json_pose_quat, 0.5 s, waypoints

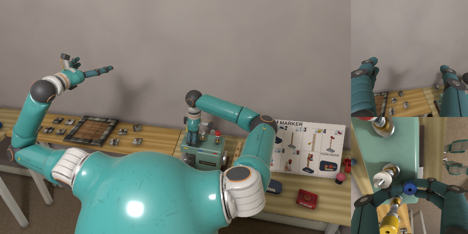R 508 -29 172, 0 -1 -100, -100 6 0, 17, tips 0 -19 129, 12 16 130, -12 16 130. L 416 341 567, 98 -17 -7, -17 -99 -2, 126, tips 0 75 145, 12 -74 147, -12 -74 147. Base. Camera -401 -199 985, 78 22 -59, 24 -97 -4
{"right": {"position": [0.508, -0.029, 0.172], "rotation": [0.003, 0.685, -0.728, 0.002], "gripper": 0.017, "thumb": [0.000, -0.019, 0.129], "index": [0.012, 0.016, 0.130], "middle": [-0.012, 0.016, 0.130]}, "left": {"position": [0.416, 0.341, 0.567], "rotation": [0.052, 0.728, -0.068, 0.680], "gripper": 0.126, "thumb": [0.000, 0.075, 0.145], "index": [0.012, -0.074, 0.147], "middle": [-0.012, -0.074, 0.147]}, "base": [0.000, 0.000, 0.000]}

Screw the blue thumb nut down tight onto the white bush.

{"right": {"position": [0.511, -0.031, 0.238], "rotation": [0.003, 0.704, -0.710, 0.001], "gripper": 0.002, "thumb": [0.000, -0.014, 0.127], "index": [0.012, 0.010, 0.128], "middle": [-0.012, 0.011, 0.128]}, "left": {"position": [0.416, 0.342, 0.567]}}
